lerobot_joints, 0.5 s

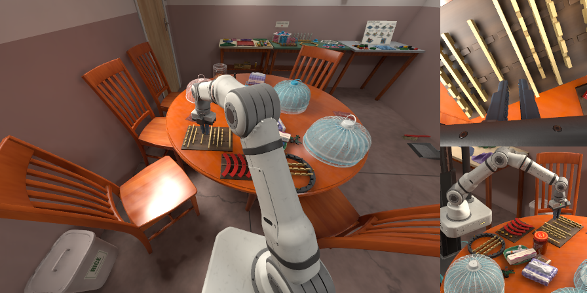R joints -39 39 75 0 66 47, 550 404 80, -1 0 -100, -13 -99 0, 13. Torso joints 325. Camera 1 171 597, 66 18 -73, 26 -96 0
{"j1.pos": -39.4, "j2.pos": 39.5, "j3.pos": 74.7, "j4.pos": 0.1, "j5.pos": 66.3, "j6.pos": 46.6, "grip.pos": 12, "t1.pos": 325.4}

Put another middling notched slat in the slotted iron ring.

{"j1.pos": -45.7, "j2.pos": 55.0, "j3.pos": 46.6, "j4.pos": 0.1, "j5.pos": 78.4, "j6.pos": 34.7, "grip.pos": 12, "t1.pos": 325.5}
